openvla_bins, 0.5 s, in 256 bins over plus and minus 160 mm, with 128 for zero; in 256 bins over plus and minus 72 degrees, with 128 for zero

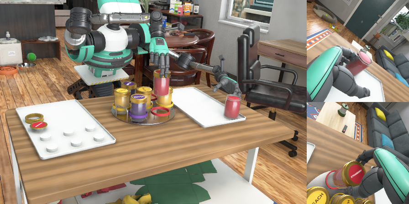R 34 -125 1310, -6 93 37, 16 37 -91, 64, tips 16 8 125, 23 88 125, 6 87 125, -10 43 56, -22 41 51. L 328 -44 1474, -53 50 -69, -85 -25 47, 82, tips 15 2 124, 21 -95 126, 4 -96 125, -13 -96 122, -27 -94 107. Base. Camera 580, 6 -93 -37

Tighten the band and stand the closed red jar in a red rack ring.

127 169 138 128 129 128 130 128 128 128 128 128 128 128 128 128 128 128 128 128 128 128 159 135 113 129 121 125 219 128 128 128 128 128 128 128 128 128 128 128 128 128 128 128 128 128 128
